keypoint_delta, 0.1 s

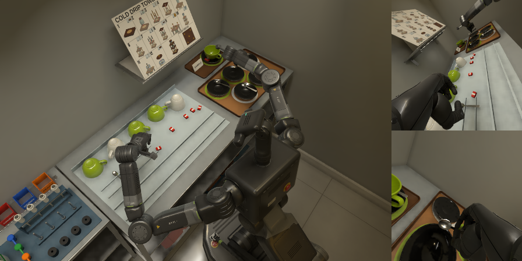R 278 1191 1373, 14 98 16, 66 -21 72, 0, tips 17 37 107, 19 52 108, 7 44 68, -10 41 61, -22 40 55. L -221 1116 698, 6 98 20, -19 21 -96, 7, tips 17 -31 106, 18 -62 108, 6 -43 74, -10 -40 66, -22 -39 60. Base. Camera 1284, 0 81 58, 100 0 0

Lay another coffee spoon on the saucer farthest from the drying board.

R500500500500500500500500500t501503498i500499499m500500500r500500501l500500500 L500500500499501496501499504t500500500i500500500m500500500r500500500l501500500 B509446500
